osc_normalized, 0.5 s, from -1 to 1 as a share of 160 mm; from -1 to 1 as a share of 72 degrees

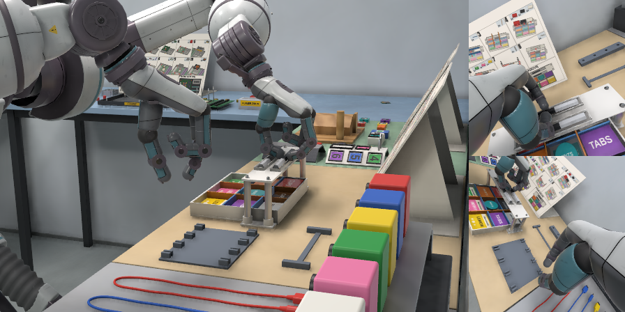R 630 -274 155, -1 0 -100, 82 58 -1, 6, tips 22 39 153, 24 77 154, 9 54 93. L 713 60 97, -1 -15 -99, -100 -6 2, 0, tips 24 -44 134, 27 -70 136, 9 -56 80. Base. Camera 1042 -1148 406, -33 91 -23, 94 34 -2

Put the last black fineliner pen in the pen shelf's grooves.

[0.000, 0.000, 0.000, 0.000, 0.000, 0.000, 0.89, 0.000, 0.000, 0.000, 0.000, 0.000, 0.000, 0.000, 0.000, 0.000, 0.000, 0.000, 0.000, 0.000, 0.000, 0.000, 0.86, 0.000, 0.042, 0.001, -0.006, -0.031, 0.000, 0.000, 0.000, 0.000, 0.000, 0.000, 0.000]
